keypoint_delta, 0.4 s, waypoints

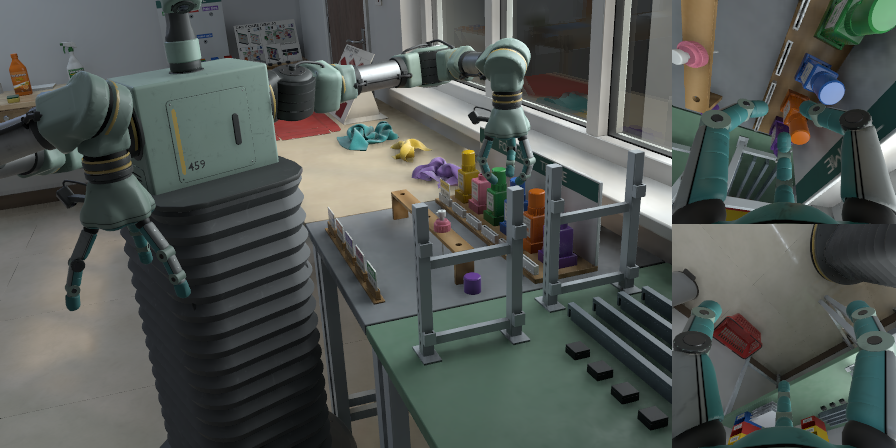R -312 382 811, 0 100 0, 83 0 56, 142, tips 0 -82 147, 71 41 147, -71 41 147. L 322 461 1342, 1 100 0, 39 -1 92, 43, tips 0 29 146, 25 -15 146, -26 -15 146. Base. Camera 620, -3 37 93, 100 9 0

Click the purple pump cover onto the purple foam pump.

R500500500500500500500500500 L413556360521501489476500509t500500500i500500500m499500500 B500500500
